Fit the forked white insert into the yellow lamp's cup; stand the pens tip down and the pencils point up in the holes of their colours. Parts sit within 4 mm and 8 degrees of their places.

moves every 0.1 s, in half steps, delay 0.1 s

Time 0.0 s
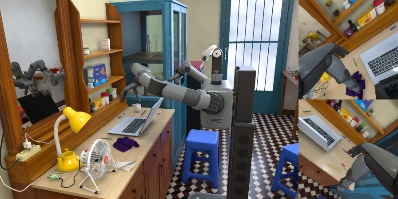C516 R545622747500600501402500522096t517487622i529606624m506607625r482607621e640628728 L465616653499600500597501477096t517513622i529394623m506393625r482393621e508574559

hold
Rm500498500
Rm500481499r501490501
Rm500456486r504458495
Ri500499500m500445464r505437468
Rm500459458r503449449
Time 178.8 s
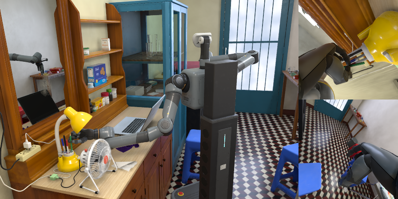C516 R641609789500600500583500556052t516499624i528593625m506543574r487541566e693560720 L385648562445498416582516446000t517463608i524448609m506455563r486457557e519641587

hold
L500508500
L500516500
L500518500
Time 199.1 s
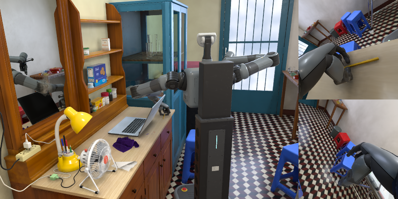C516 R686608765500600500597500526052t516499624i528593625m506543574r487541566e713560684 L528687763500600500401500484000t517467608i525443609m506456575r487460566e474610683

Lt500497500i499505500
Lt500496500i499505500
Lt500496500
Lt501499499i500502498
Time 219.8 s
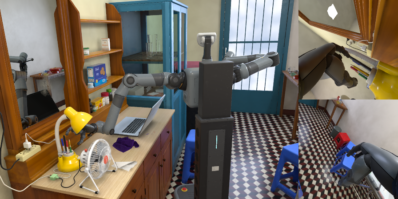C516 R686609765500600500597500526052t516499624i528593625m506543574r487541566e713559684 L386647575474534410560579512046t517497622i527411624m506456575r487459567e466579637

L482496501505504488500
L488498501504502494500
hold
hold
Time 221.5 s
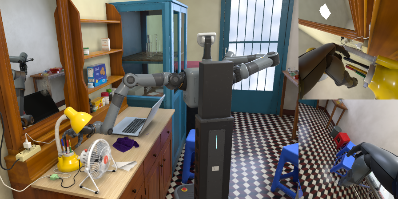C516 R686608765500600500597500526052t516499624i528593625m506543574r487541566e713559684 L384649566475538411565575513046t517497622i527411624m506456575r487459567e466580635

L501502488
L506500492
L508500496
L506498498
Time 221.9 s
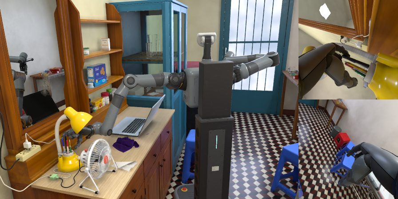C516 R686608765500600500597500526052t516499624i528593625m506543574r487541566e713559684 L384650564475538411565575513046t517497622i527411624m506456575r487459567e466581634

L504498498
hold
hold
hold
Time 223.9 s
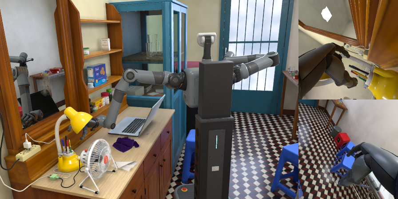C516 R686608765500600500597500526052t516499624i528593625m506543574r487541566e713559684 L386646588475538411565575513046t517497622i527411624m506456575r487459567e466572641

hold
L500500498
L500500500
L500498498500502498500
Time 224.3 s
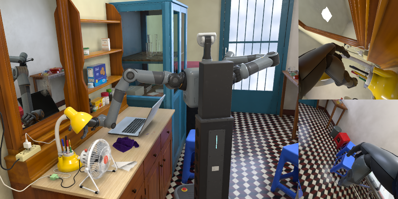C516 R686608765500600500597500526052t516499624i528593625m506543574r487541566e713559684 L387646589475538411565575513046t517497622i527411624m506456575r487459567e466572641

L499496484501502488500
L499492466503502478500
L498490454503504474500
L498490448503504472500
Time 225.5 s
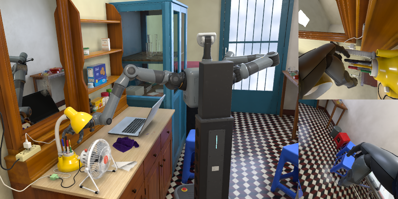C516 R686608765500600500597500526052t516499624i528593625m506543574r487541566e713559684 L385646566485547413586550512046t517497622i527411624m506456575r487459567e467568639

L501502480
L501500486
L504500492
L506500498
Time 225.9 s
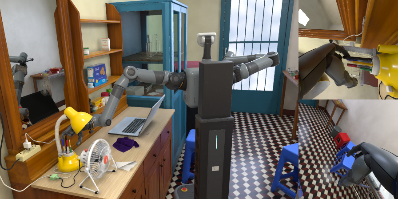C516 R686608765500600500597500526052t516499624i528593625m506543574r487541566e713559684 L385646562484547413586550512046t517497622i527411624m506456575r487459567e467570638

L508500502
L508500502
L506500500
hold
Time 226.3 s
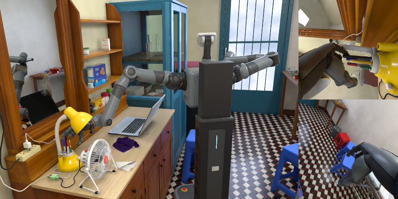C516 R686608765500600500597500526052t516499624i528593625m506543574r487541566e713559684 L386646563484547413586550512046t517497622i527411624m506456575r487459567e467569639

hold
hold
L496498504
L494496508
L493494516
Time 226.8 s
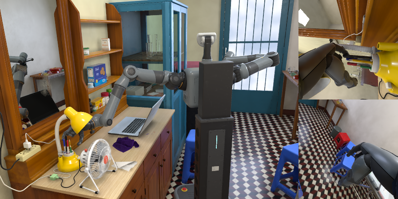C516 R686608765500600500597500526052t516499624i528593625m506543574r487541566e713559684 L386646563484547413586550512046t517497622i527411624m506456575r487459567e467569639

L495494524
L497492530
L501492534
L504492540
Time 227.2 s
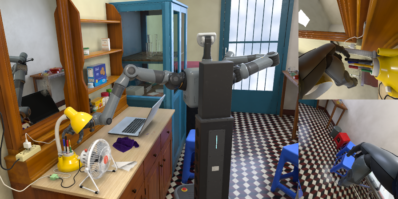C516 R686608765500600500597500526052t516499624i528593625m506543574r487541566e713559684 L385645568484547413586550512046t517497622i527411624m506456575r487459567e468567640

L504496546
L504496552
L506496554
L508496552
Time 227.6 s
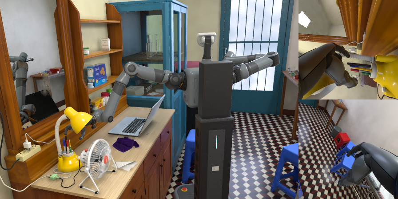C516 R686608765500600500597500526052t516499624i528593625m506543574r487541566e713559684 L386643579484547413586550512046t517497622i527411624m506456575r487459567e469562644

L508498548
L506498538
L505500526
L503500514
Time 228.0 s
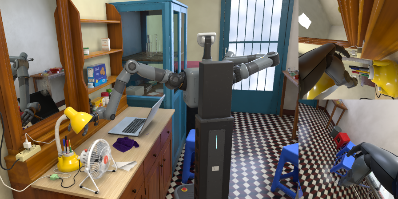C516 R686609765500600500597500526052t516499624i528593625m506543574r487541566e713559684 L388643588484547413586550512046t517497622i527411624m506456575r487459567e470559646

hold
L500500498
L500500498
L500500500
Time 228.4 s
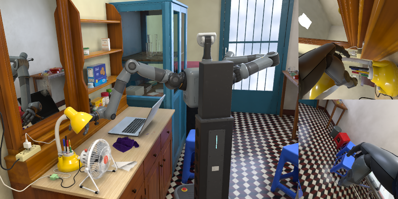C516 R686608765500600500597500526052t516499624i528593625m506543574r487541566e713559684 L388643590485547413586550512046t517497622i527411624m506456575r487459567e470559646

hold
hold
hold
hold
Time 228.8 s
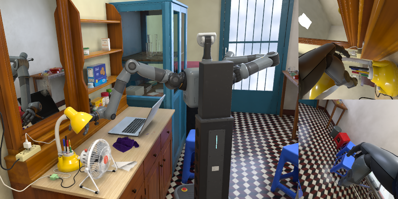C516 R686608765500600500597500526052t516499624i528593625m506543574r487541566e713559684 L388643590485547413586550512046t517497622i527411624m506456575r487459567e470559646

hold
hold
hold
hold
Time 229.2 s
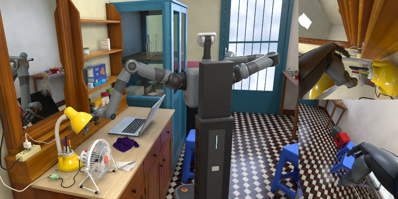C516 R686608765500600500597500526052t516499624i528593625m506543574r487541566e713559684 L388643590485547413586550512046t517497622i527411624m506456575r487459567e470559646

done
